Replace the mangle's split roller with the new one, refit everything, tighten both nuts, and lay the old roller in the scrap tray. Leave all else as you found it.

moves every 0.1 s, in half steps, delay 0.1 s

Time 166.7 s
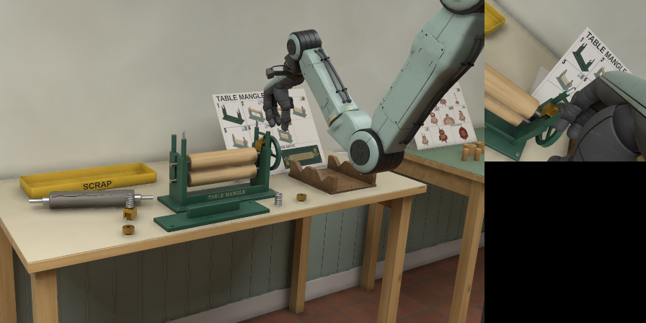C516 R530580636514599510453497588033t519531649i530581650m508583650r487548580e577575549

R509562481497466497500t500502500i500499500m500498500r500501500
R508582486496472499500t500503500i500498500
R505598491497484500500t501506499i500497499m500497499r500500498
R501606496t500499500i500501500m500499500r500500501
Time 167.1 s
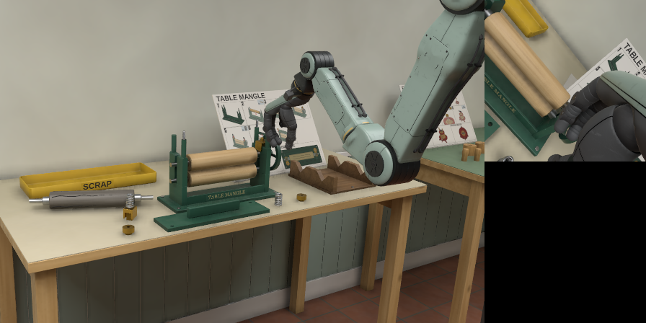C516 R532595632513599512433500574028t519533649i530579650m508581650r487549579e585579542

R500610497500500500500t500499500
R500604500m500501501
R500586500
R501564499
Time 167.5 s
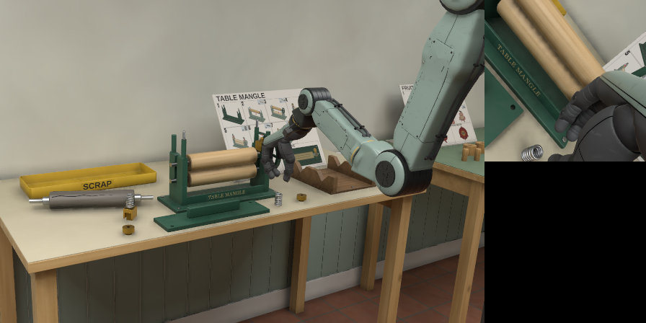C516 R532618632513599511432501573029t519533648i530580650m508580650r487549580e589582535

R501532499
R500508500
hold
hold
R500516497
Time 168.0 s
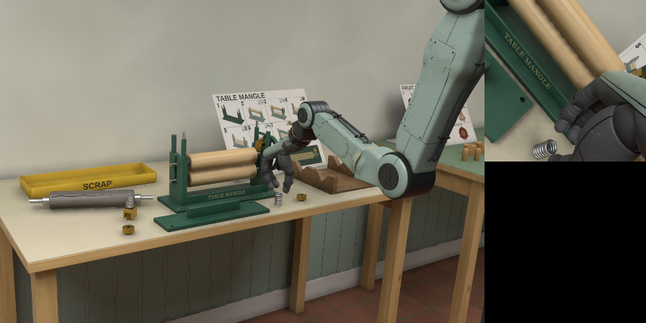C516 R532624632513599512432500573029t519533648i530580650m508580650r487549580e590583533

R500530497t500501500i500498500m500498500
R500530497t500505500i500495500m500495500
R500522497i500495500m500495500
R500514500i500495500m500495500
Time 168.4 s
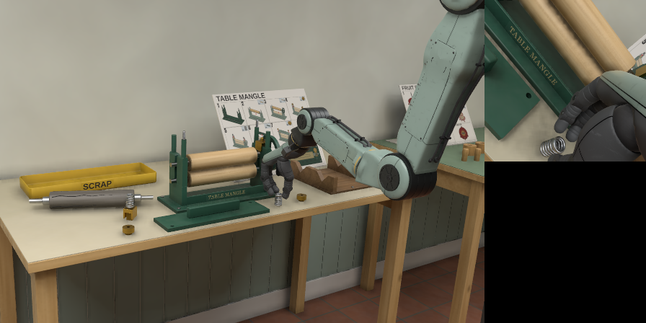C516 R532629631513599511432500574026t520534649i530579650m508578650r487549580e591584532

R500504500t500504500i500494500m500494500
Rm500495500
Rt500504500i500494500m500494500
Rt500502499i500498499m500498499r500500499
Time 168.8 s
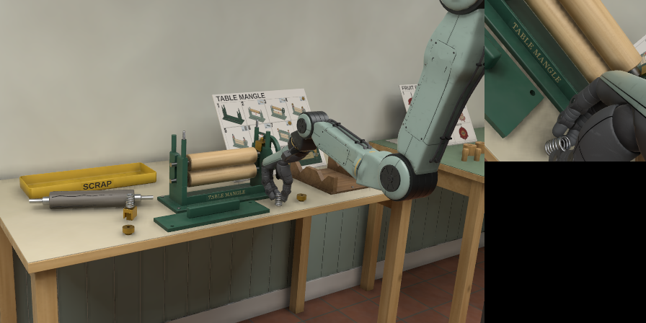C516 R532631631513599511432500574015t520538649i531572650m508572650r487549580e591584531

Rt501508498i499496498m500497498r500500497
Rt501514496i499494498m500495497r500500496
Rt501516495i499493498m499494497
Ri499492497m499493497r500500496
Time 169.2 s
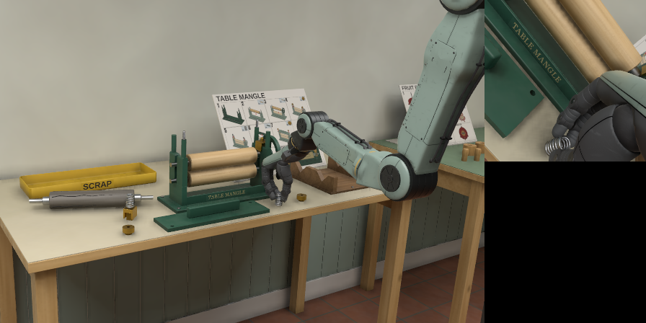C516 R532631631513599511432500574013t520539649i531571650m508570650r487549578e591584531

Rm499492497
R500498500i498491497r500500497
R500488500r500500497
R500476500
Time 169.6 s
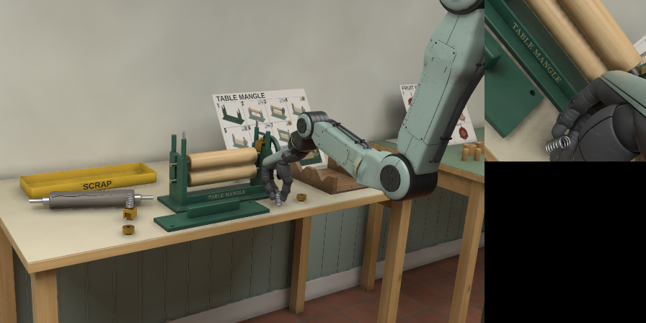C516 R532631631513599511432500574011t519540648i531571650m507570650r487549574e591584531

R500458500m500493497r500501497
R500442500
R500422500r500501497
R500406500500500500500
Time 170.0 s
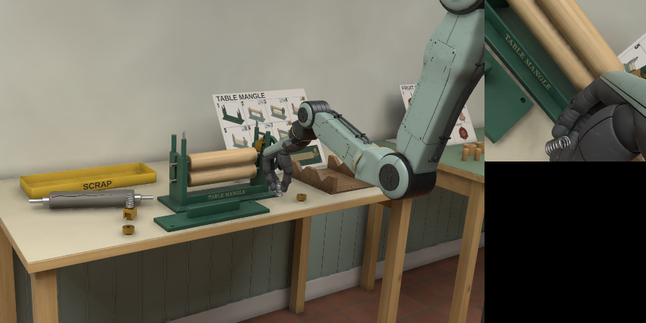C516 R532622631513598512432500574011t519540648i531571650m508570650r487550570e590583532

R499398501
R499396501499498499500r499502499
R497398509499490499500
R493404516499482499500
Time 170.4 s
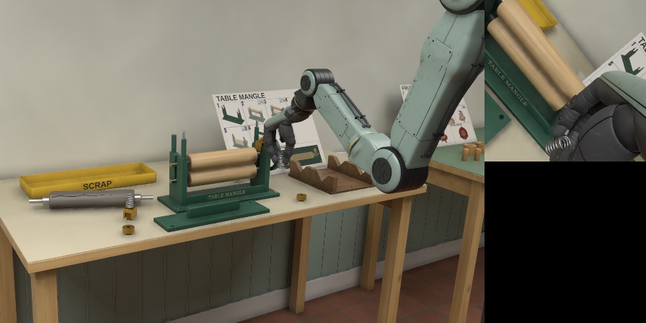C516 R532600631512598512432499573011t519540648i531570650m508570650r487550568e587581538

R491422521499474499500
R488442527500468500500
R489460529499466501500
R489472529499466501500
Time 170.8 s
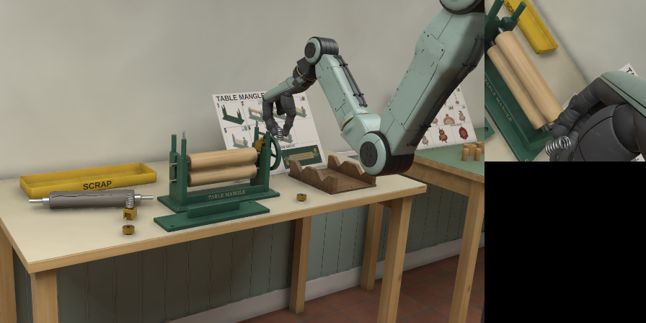C516 R530583636510598515419500559011t519540648i531570650m508570650r486552568e583575551

R489482529500466500500
R488490530500466500500
R488496530500466500500
R488498527500466500500
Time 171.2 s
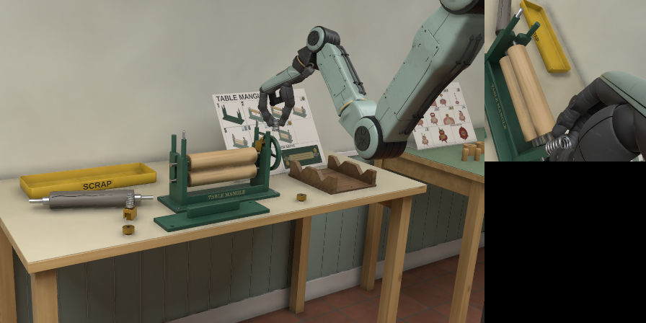C516 R527578643506598517406500535011t519540648i531570650m508570650r486552568e582569562

R489498529500466500500
R489500529499466501500
R489500529499466501500
R489500529501466501500
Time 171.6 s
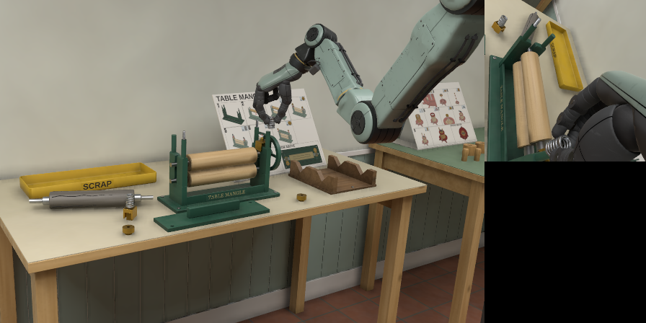C516 R524578649502599517400500509011t519540648i531570650m508570650r486552568e581562571

R489500529501466501500
R488500527500466500500
R486502529500466500500
R489510529500468500500
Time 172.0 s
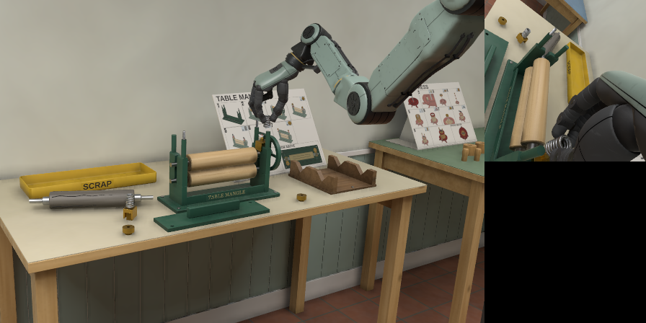C516 R522579656497599517402500482011t519540648i531570650m508570650r486552568e579552581

R493526519500478500500
R496536510501490501500
R499526501501496501500
hold
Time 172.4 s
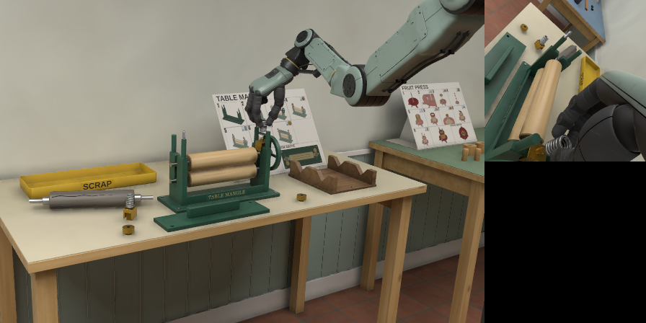C516 R520584660494599516406500465011t519540648i531571650m508570650r486552568e577544587

hold
hold
R500502500496502502500
R501506501492502503500
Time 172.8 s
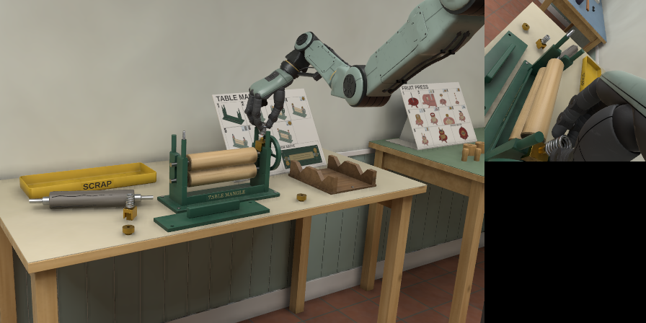C516 R520585660494598516407500464011t519540648i531571650m508570650r486552568e578544587

R501510501
R500514500
R500518497
R500516500
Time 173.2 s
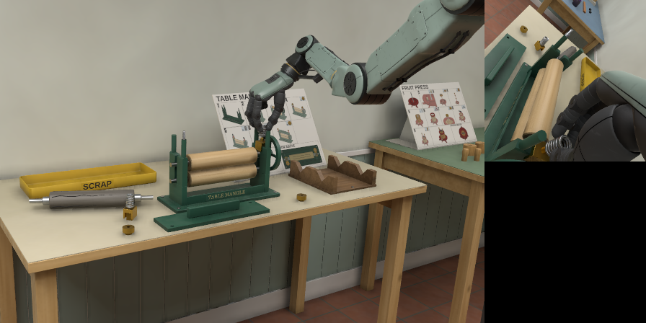C516 R520587660492599512406497465011t519540648i531571650m508570650r486552568e578543588

R500510500
hold
hold
hold
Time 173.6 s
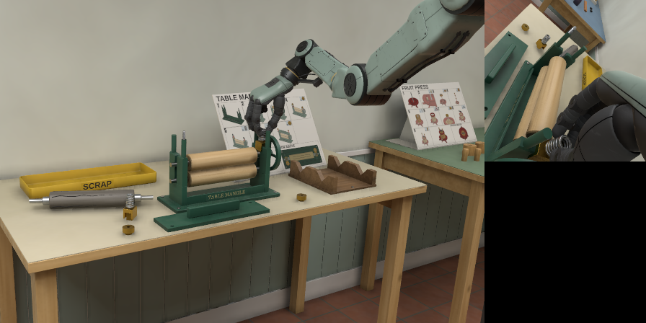C516 R520590660492599513406497465011t519540648i531571650m508570650r486552568e578543587

R500502500499500499500t501507498i499496499m500497499
R500504500t501500500i500499500m500499500
Rt500499500i500501500m500501500
hold
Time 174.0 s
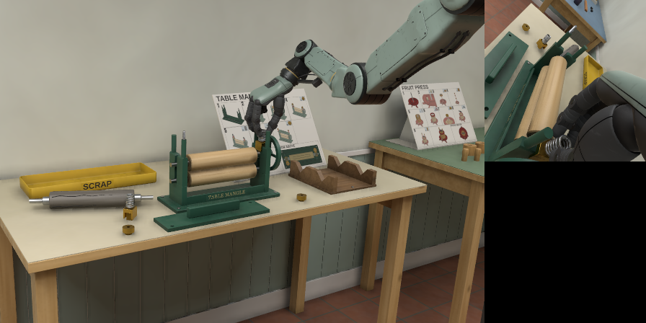C516 R520590660493599512406498465013t520539648i531571650m508570650r486552568e578543588

Rt499500500i500501500m500501500
Rt500499500i500501500m500502500
Rt500495500i500505500m500506500r500500501
Rt500490500i500511499m500512499r500498505
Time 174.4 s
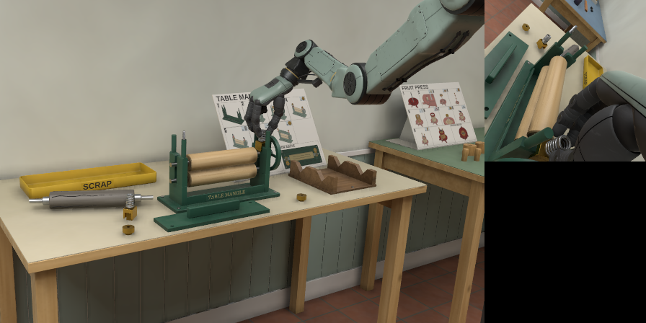C516 R520590660493599512406498465016t519538648i531573650m508572650r486552568e578543588

Rt500492500i500509500m500510500r500499506
Rt500497500i500505500m500505500r500499506
R500494500r501499506
R500474500t500499500i500501500m500501500r501498505
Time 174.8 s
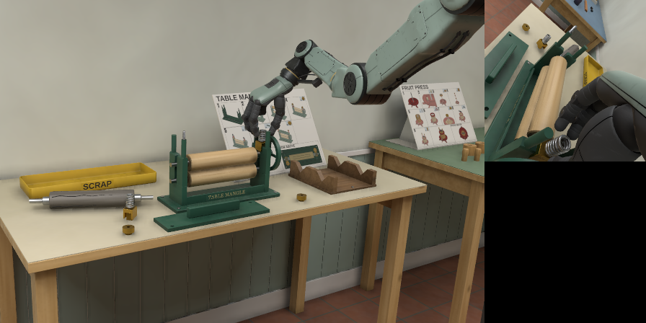C516 R520590660493599512406498465034t519530648i531582650m508582650r486551574e578543588

R496454496t500499500r500498504
R473448477500504500500
R445456456500510500500
R427474444499514499500r500500501
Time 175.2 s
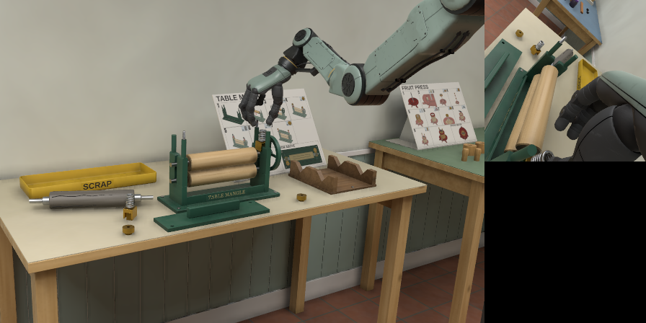C516 R516581657493599512405497468035t519529648i531583650m508583650r486548579e576543587

R418488438499516499500
R415496435499514499500
R417496437500514500500
R418494438500516500500
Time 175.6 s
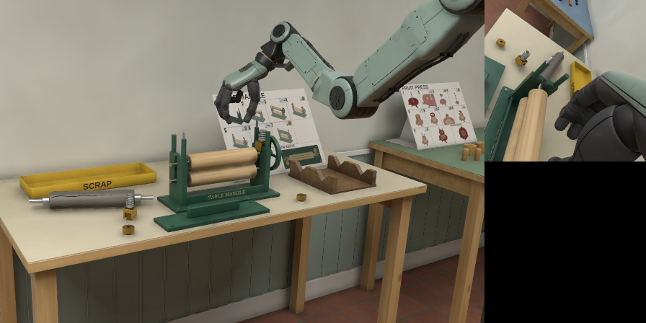C516 R498578643496599512402499479035t519529648i531583650m508583650r486548580e568550578

R418496435499516499500
R418496435500514500500
R418496435500514500500
R419494437500516500500
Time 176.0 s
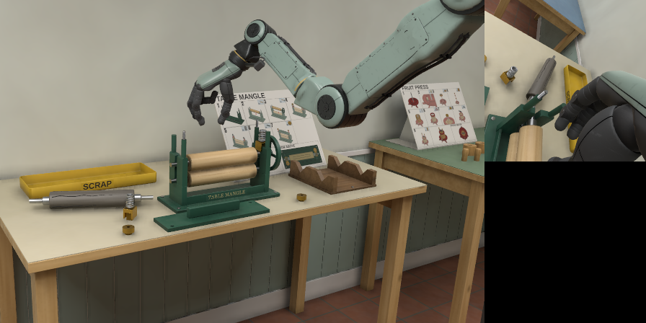C516 R479577629498599512400499491035t519529648i531583650m508583650r486548580e559554568

R418494438501516499500
R418494435501514499500
R417494437500514500500
R418498438500514500500
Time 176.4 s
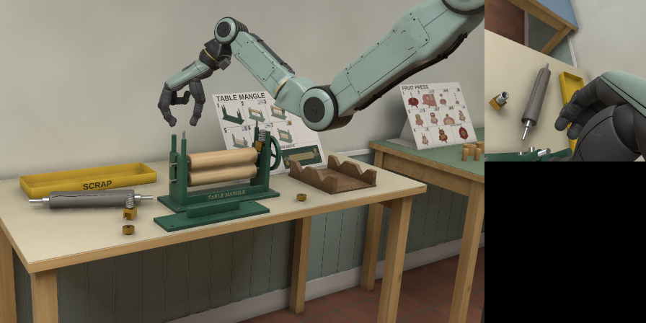C516 R461576615501599513400501503035t519529648i531583650m508583650r486548580e550554560

R419500437500514500500
R419510437500516500500
R422524439500514500500
R432546446500512500500
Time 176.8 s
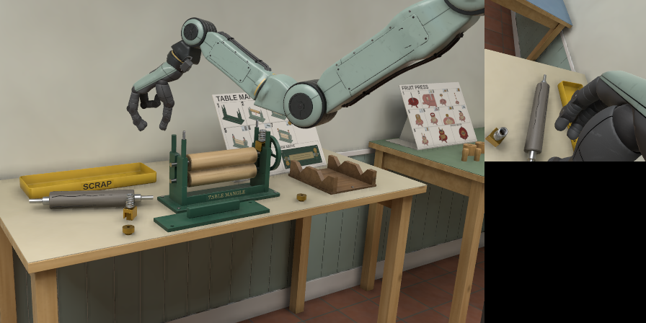C516 R443577601504599512401502515035t519529648i531583650m508583650r486548580e540551552

R444566457501510501500
R464584474501506501500
R484598488501504501500
R497604497
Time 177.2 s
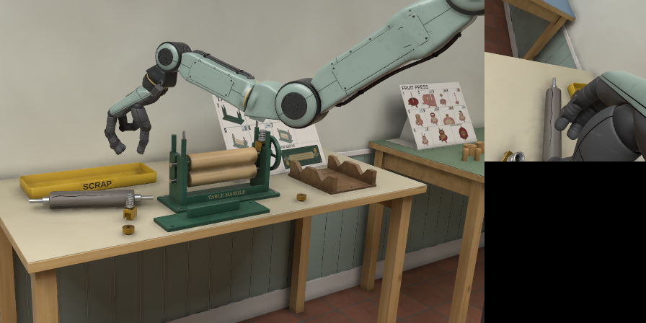C516 R432593592506599511402503521035t519529648i531583650m508583650r486548580e534549545

R501602499
R503586500
R503566503
R503536503
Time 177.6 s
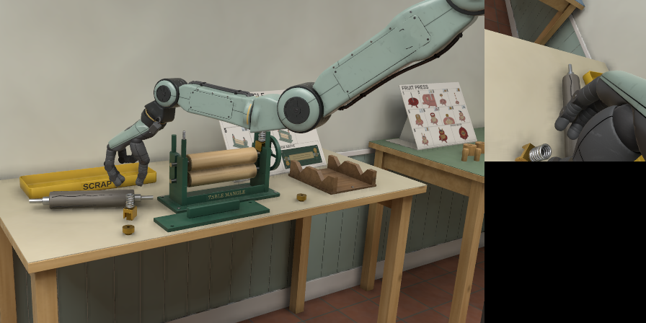C516 R432613592505599512402503522035t519529648i531583650m508583650r486548580e536551544

hold
hold
hold
hold
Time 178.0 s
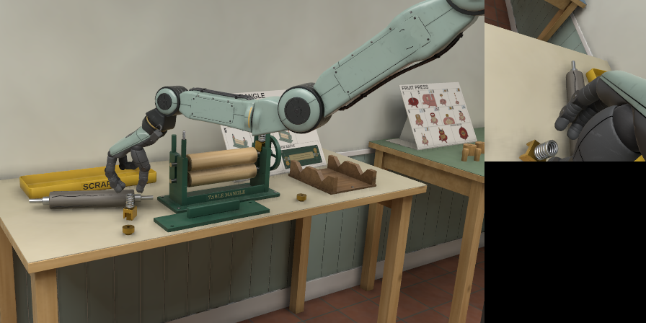C516 R432616592505599512402502522035t519529648i531583650m508583650r486548580e536552544

R501520499499498501500
R501540499499496501500
R503550500
R500546500t500501500i500498500m500498500
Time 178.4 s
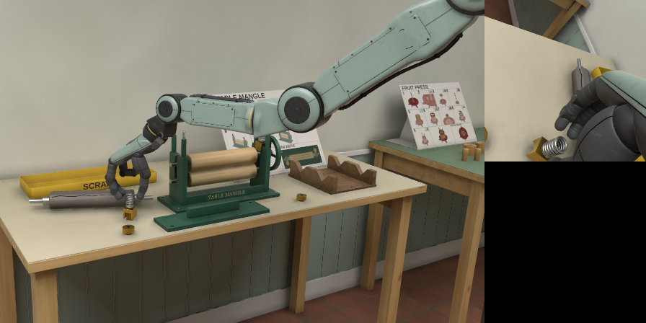C516 R432622592504599511402502520035t519529648i531583650m508583650r486548580e536551544

R501542499t500504500i500495500m500495500
R500530500i500495500
R500514500t500504500i500494500m500495500
Rt500503500i500494500m500495500
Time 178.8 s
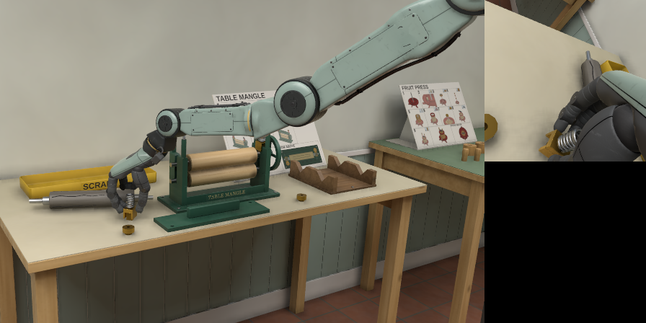C516 R432630592504599511402502520027t519533648i531579650m508579650r486548580e534549545

R501502499t500503500i500494500m500495500
Rt500499500i500499500m501498500
Rt500505499i499497499m500499499r500500499
Rt501511497i499495498m500497498r500500496
Rt502516496i499493497m499494497
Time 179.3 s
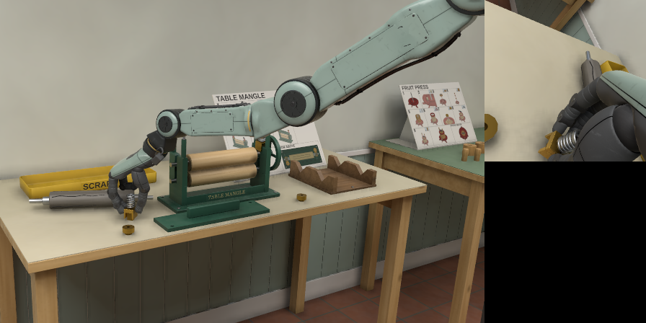C516 R432630592504599511402501520023t519533649i531575650m508576650r486548580e534548545

Rr500500496
Ri499492498m500493498r500500497
Rr500500497
R500498500r500501497
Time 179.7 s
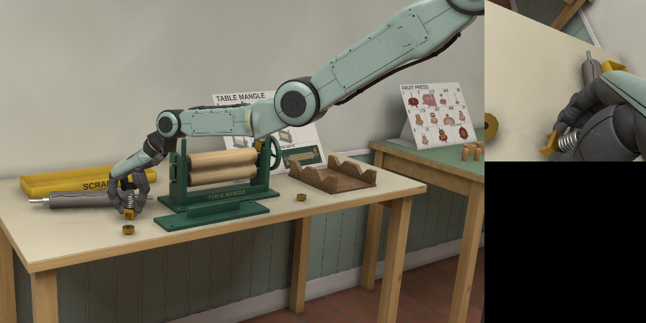C516 R432630592504599511402501520021t519535648i531575650m508575649r486548575e534549545

R500490500r500501497
R500476500
R499456501r500501497
R500440500
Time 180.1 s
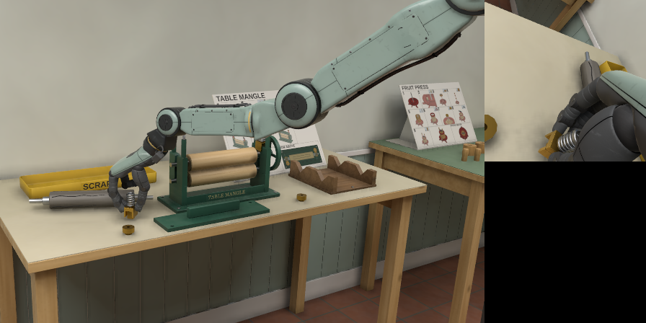C516 R432628592504599511402501520021t520535648i531574650m508575650r486549571e535550545

R500420500
R500406500r500501498
R503398503499498499500
R507398507499496499500
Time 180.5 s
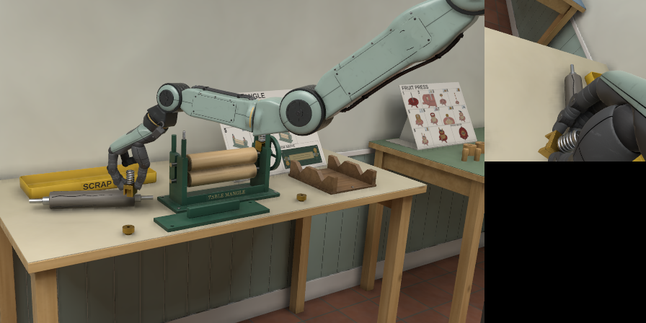C516 R432611592503599512402501520021t520535648i531574650m508575650r486550569e537553544

R515400517500488500500
R525408526499480499500
R533418537499472499500
R539428546499468499500
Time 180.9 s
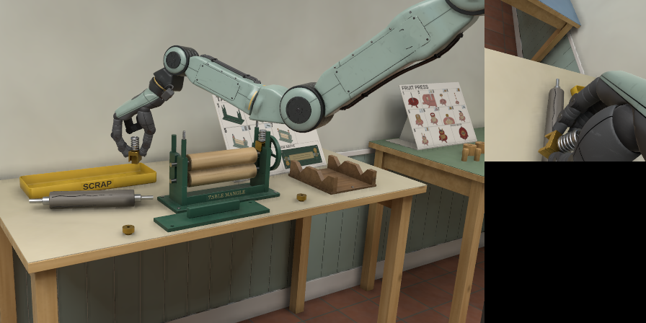C516 R436590595502599512401501511021t520535648i531574650m508575650r486551568e537551547

R543444547499466499500
R545454549500466500500
R545464549499466499500
R543468547499466499500
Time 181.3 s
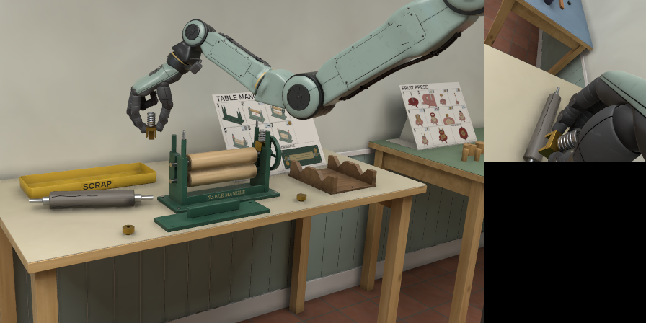C516 R445577605499599513401501486021t520535648i531574650m508575650r486551568e540546558

R543474547499466499500
R543482547499466499500
R543498547499466501500
R539518543499468501500
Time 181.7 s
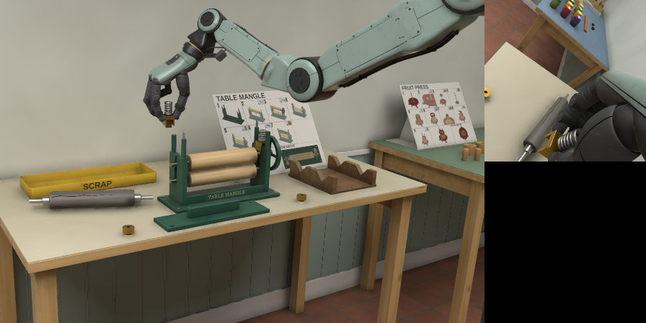C516 R455572616497599512408502460021t520535648i531574650m508575650r486551568e542538569

R526552528499480499500
R512578511499492499500
R501578501
R500558500503500500500
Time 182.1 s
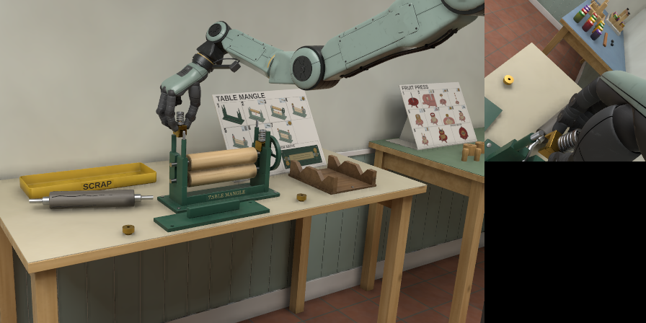C516 R461583622494599510416501446021t520535648i531574650m508575650r486551568e544534574

R501530499
R501508499
R500498500
hold
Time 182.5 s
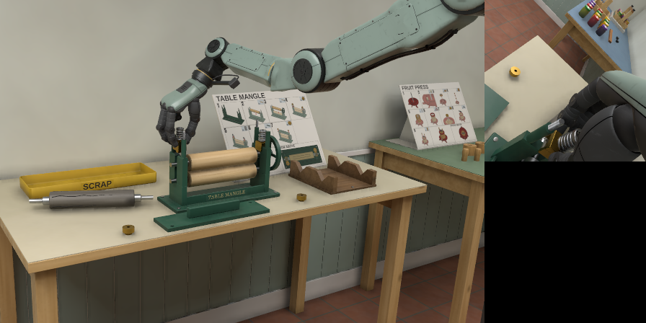C516 R460591622495599511416501446021t520535648i531574650m508575650r486551568e544535574

hold
R499502499500502503500
R497506497500504506500
R497510497
R499512499
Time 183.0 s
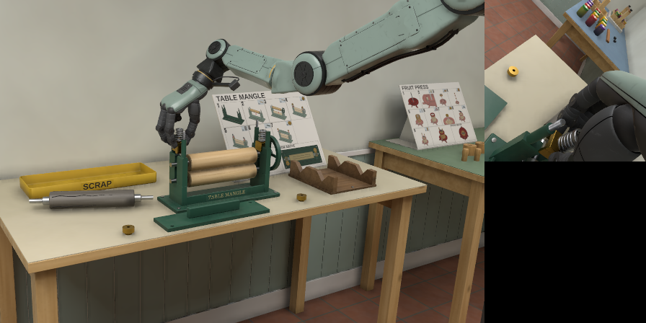C516 R460592622493599511415500447021t520535648i531574650m508575650r486551568e545537573

R500514500
R500516500
R500518500
R501516499
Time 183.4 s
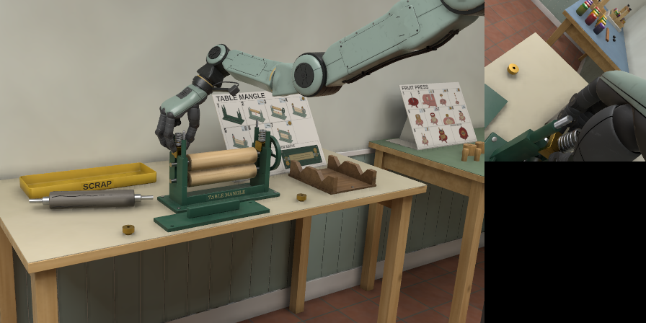C516 R460595622492599511415499447021t520535648i531574650m508575650r486551568e545537573

R501508499
R500502500
hold
hold
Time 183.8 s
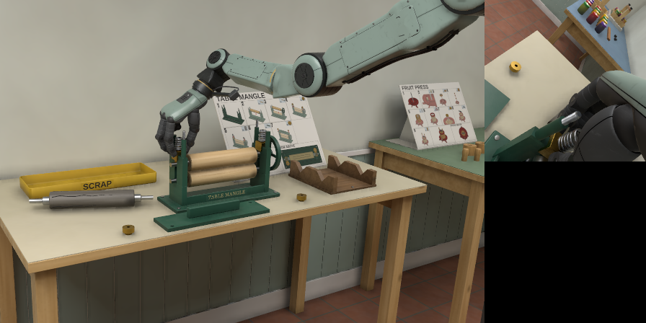C516 R460598622492599511415499447021t520535648i531574650m508575650r486551568e545537573

hold
hold
R499502499t501507498i499496499m500497499
R499504499t500501500i500499500m500499500
Rt500499500i500501500m500501500
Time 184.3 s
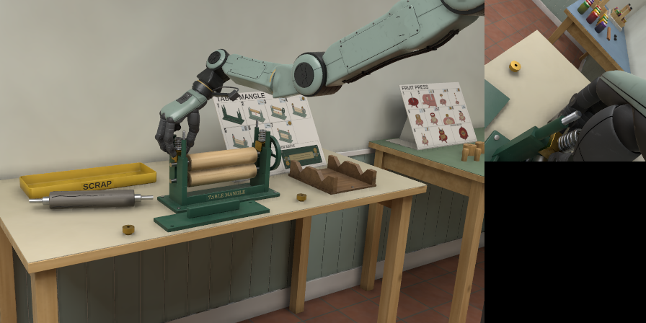C516 R460598622492599511415499447021t520534648i531574650m508575650r486551568e545537573

Ri500501500m500501500
Rt500499500i500501500m500501500
Ri500502500m500502500
Rt500496500i500505500m500505500r500500501
Rt500492500i500509500m500508500r500498506
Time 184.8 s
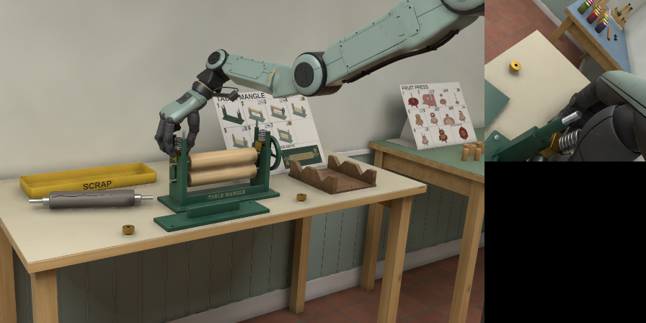C516 R460598622492599511415499447025t519532649i531576650m508577650r486551568e545537573

Rt500493500r500497508
Rt500497500r500497508
Rr500499506
R501496501t500502501i500497500m500497500r500500505
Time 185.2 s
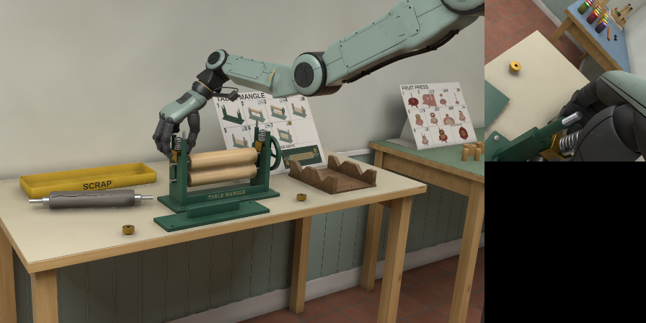C516 R459598622492599511415499447038t519528648i531585650m508584650r486548575e545537573

R503472500i500498500m500499500
R503446500t501505499i499496499m500497499r500501501
R501424499500504500500t501511498i499494499m500495499r500501497
R504414496499510501500t500502500i500498500m500498500r501500500
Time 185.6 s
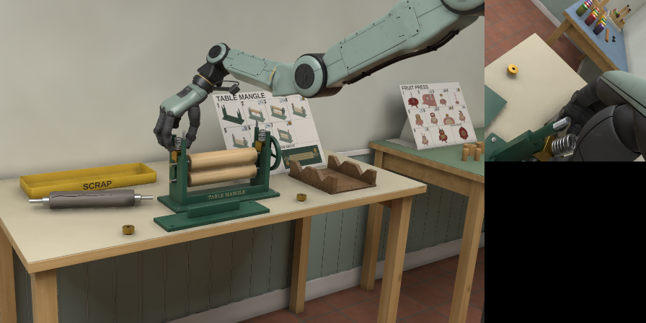C516 R460592622492599511415499447034t519530649i531582650m508583650r486548580e545537573

R513432490497520500500t500501500r500500501
R520456488496530499500t499496501i500501500m500500501
R524472484494538500500t500499500
R526480481494544500500
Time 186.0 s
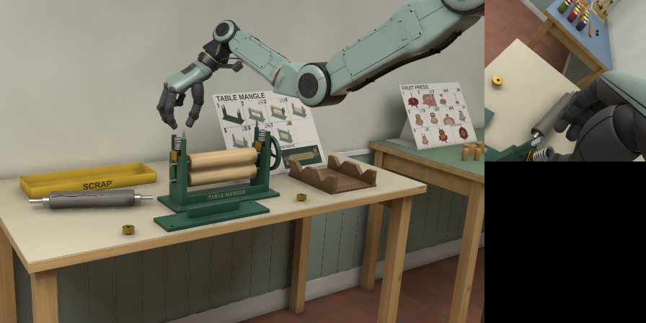C516 R462577620493599511408498460028t520533648i531580650m508580650r486548580e548544570

R529486478494550500500
R531488477494554500500
R532492475494558500500
R532496475493558499500
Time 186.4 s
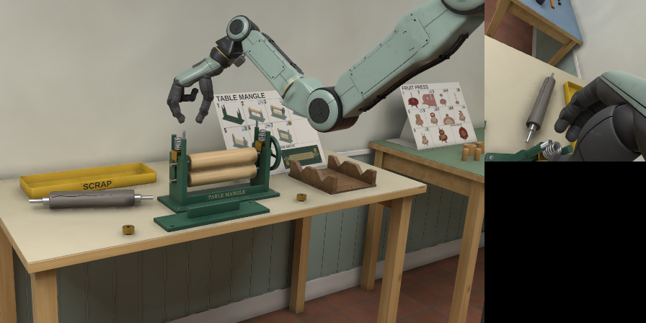C516 R469573616496600509400496498028t520533648i530580650m508579650r486549580e554556561

R533502477493558499500
R533506477496558499500
R535512475496558499500
R535520475496556499500
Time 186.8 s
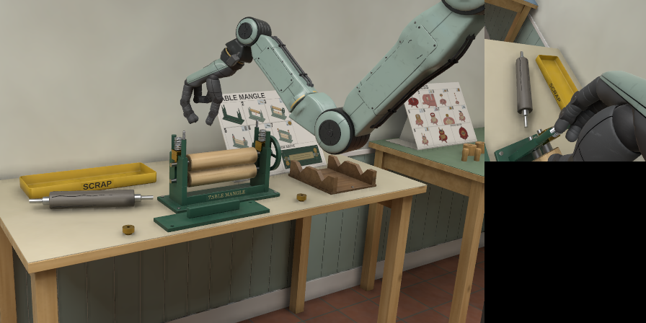C516 R477573610498600505409496542028t520533648i530580650m508579650r486549580e559566551

R532532478496552499500
R526542481496546499500
R521562484496538499500
R517582488496530499500
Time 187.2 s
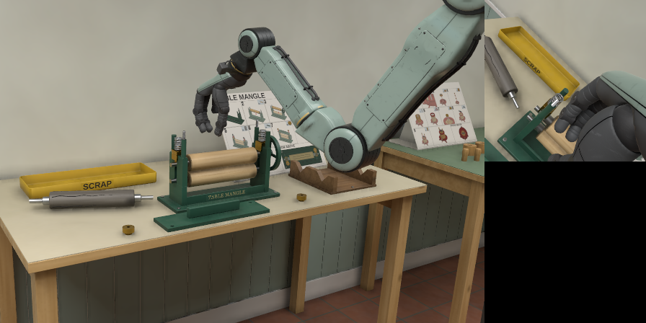C516 R484580605499600502433498574028t520533648i530580650m508579650r486549580e563572541

R511598491499518499500
R506604494501508499500
R503608497
R500606500500500500500
